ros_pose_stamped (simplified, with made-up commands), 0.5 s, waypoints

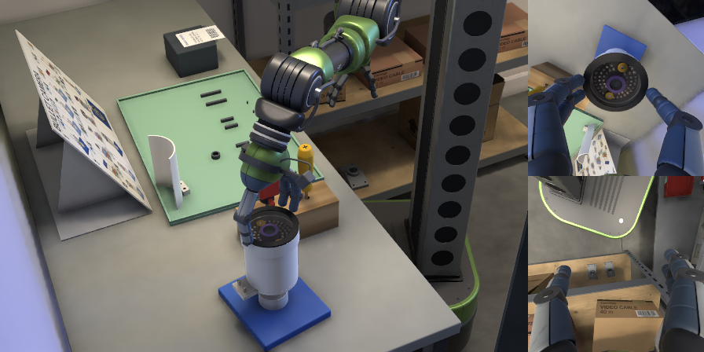R 116 -245 656, 6 15 -99, 91 40 12, 126, tips 0 -75 146, 12 74 147, -12 74 147. L 340 735 1073, 0 -1 -100, 62 78 -1, 87, tips 0 52 146, 12 -51 147, -12 -51 147. Base. Camera 298 1639 1902, 4 -77 -63, -100 -1 -4
right_pose: {position: {x: 0.1156, y: -0.2452, z: 0.6556}, orientation: {x: -0.541, y: -0.837, z: -0.080, w: 0.017}}
right_gripper: {position: 0.1261}
right_thumb: {thumb_x: 0.0000, thumb_y: -0.0749, thumb_z: 0.1456}
right_index: {index_x: 0.0115, index_y: 0.0737, index_z: 0.1467}
right_middle: {middle_x: -0.0115, middle_y: 0.0737, middle_z: 0.1467}
left_pose: {position: {x: 0.3399, y: 0.7351, z: 1.0733}, orientation: {x: -0.330, y: -0.944, z: 0.004, w: 0.001}}
left_gripper: {position: 0.0866}
left_thumb: {thumb_x: 0.0000, thumb_y: 0.0523, thumb_z: 0.1460}
left_index: {index_x: 0.0115, index_y: -0.0514, index_z: 0.1468}
left_middle: {middle_x: -0.0115, middle_y: -0.0514, middle_z: 0.1467}
base: {forward: 0.0000, left: 0.0000, turn_left: 0.000}

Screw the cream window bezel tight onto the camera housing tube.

right_pose: {position: {x: 0.1154, y: -0.2454, z: 0.6556}, orientation: {x: -0.541, y: -0.837, z: -0.081, w: 0.017}}
right_index: {index_x: 0.0115, index_y: 0.0736, index_z: 0.1468}
right_middle: {middle_x: -0.0115, middle_y: 0.0736, middle_z: 0.1468}
left_pose: {position: {x: 0.3396, y: 0.7350, z: 1.0736}, orientation: {x: -0.348, y: -0.937, z: 0.004, w: 0.001}}
left_gripper: {position: 0.1011}
left_thumb: {thumb_x: 0.0000, thumb_y: 0.0603, thumb_z: 0.1460}
left_index: {index_x: 0.0115, index_y: -0.0584, index_z: 0.1468}
left_middle: {middle_x: -0.0115, middle_y: -0.0584, middle_z: 0.1467}
base: {forward: 0.0001, left: 0.0001, turn_left: 0.000}
